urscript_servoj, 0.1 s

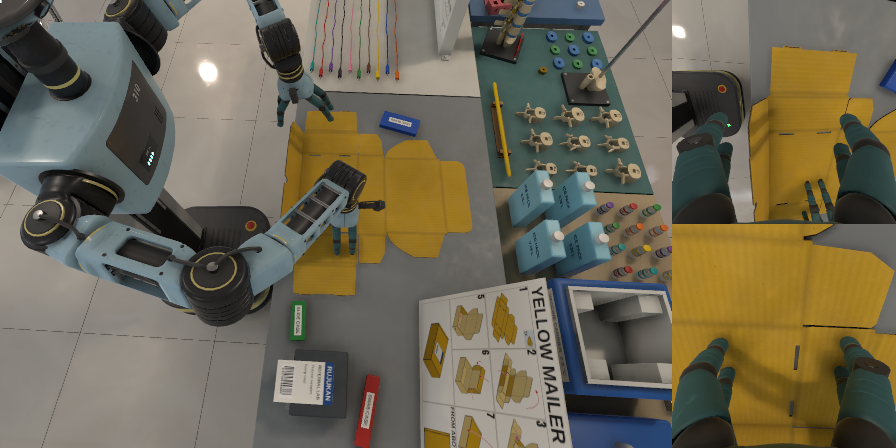R joints 94 26 -109 83 -84 73 -36, 519 -104 15, 1 0 -100, 2 -100 0, 112, tips 18 -66 131, 19 66 131, -19 66 131, -19 -65 131. L joints 105 56 -103 124 -91 81 69, 419 177 103, 14 -1 -99, 99 1 14, 112, tips 19 66 131, 19 -67 131, -19 -67 131, -19 66 131. Torso joints 582. Base. Camera 505 -448 825, -1 40 -92, 100 0 -1
servoj([1.6462, 0.4515, -1.9042, 1.4527, -1.4692, 1.2743, -0.6197]) # right
rq_move(0) # right
set_thumb([0.018, -0.066, 0.131]) # right
set_index([0.019, 0.066, 0.131]) # right
set_middle([-0.019, 0.066, 0.131]) # right
set_ring([-0.019, -0.065, 0.131]) # right
servoj([1.8256, 0.9736, -1.8023, 2.1711, -1.5956, 1.4119, 1.1992]) # left
rq_move(0) # left
set_thumb([0.019, 0.066, 0.131]) # left
set_index([0.019, -0.067, 0.131]) # left
set_middle([-0.019, -0.067, 0.131]) # left
set_ring([-0.019, 0.066, 0.131]) # left
set_torso([0.582])
set_base([0.000, 0.000, 0.0000])

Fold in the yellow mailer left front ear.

servoj([1.6392, 0.4519, -1.9080, 1.4521, -1.4708, 1.2689, -0.6184]) # right
set_thumb([0.019, -0.066, 0.131]) # right
set_index([0.019, 0.066, 0.130]) # right
set_middle([-0.019, 0.063, 0.132]) # right
set_ring([-0.019, -0.063, 0.132]) # right
servoj([1.7501, 1.0133, -1.8556, 2.1520, -1.6511, 1.3693, 1.1470]) # left
set_index([0.019, -0.066, 0.131]) # left
set_middle([-0.019, -0.066, 0.131]) # left
